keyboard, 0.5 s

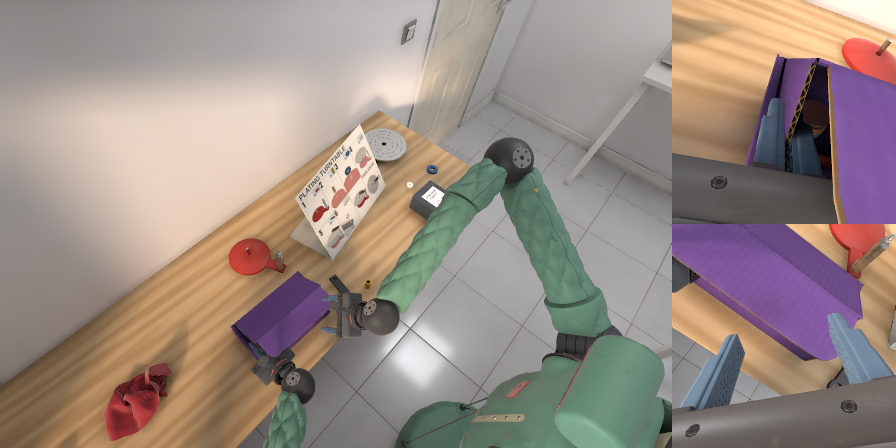R 12 1031 403, -61 73 30, 2 -37 93, 70. L -194 1146 353, -66 40 64, 67 -7 74, 2. Base. Camera 1249, 3 82 56, 100 -4 0

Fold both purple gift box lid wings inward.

R> a117 r22 s9 i5 q21 l24 L> x2
